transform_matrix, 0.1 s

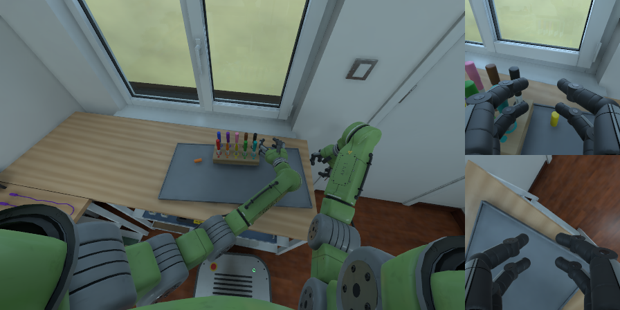R 524 -361 137, 21 0 -98, -85 -50 -19, 34, tips 19 -25 147, 18 25 147, -18 25 147, -18 -25 147. L 627 -134 157, 94 17 -30, 18 -98 1, 37, tips 19 26 147, 18 -26 147, -18 -27 147, -18 26 147. Base. Camera 107 2 737, 60 4 -80, 7 -100 0
right matrix: 0.488 -0.846 0.213 0.524 -0.867 -0.499 0.003 -0.361 0.104 -0.186 -0.977 0.137; gripper: 0.034; thumb: 0.019 -0.025 0.147; index: 0.018 0.025 0.147; middle: -0.018 0.025 0.147; ring: -0.018 -0.025 0.147
left matrix: 0.289 0.179 0.940 0.627 0.062 -0.984 0.168 -0.134 0.955 0.010 -0.295 0.157; gripper: 0.037; thumb: 0.019 0.026 0.147; index: 0.018 -0.026 0.147; middle: -0.018 -0.027 0.147; ring: -0.018 0.026 0.147
base: 0.000 0.000 0.000

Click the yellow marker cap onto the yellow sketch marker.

right matrix: 0.488 -0.846 0.213 0.524 -0.867 -0.499 0.003 -0.360 0.104 -0.186 -0.977 0.137; ring: -0.018 -0.025 0.146
left matrix: 0.452 0.196 0.870 0.657 0.095 -0.981 0.172 -0.152 0.887 0.004 -0.462 0.125; thumb: 0.018 0.026 0.147; index: 0.018 -0.027 0.147; ring: -0.018 0.027 0.147
